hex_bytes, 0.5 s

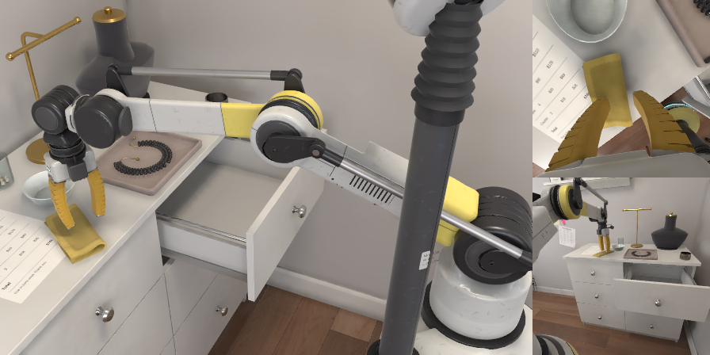R -388 821 1000, 1 100 0, 82 -1 58, 46. Camera 1680, 0 58 81, 100 1 0

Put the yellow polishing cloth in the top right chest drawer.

7FD80F9467FC7FD828B26
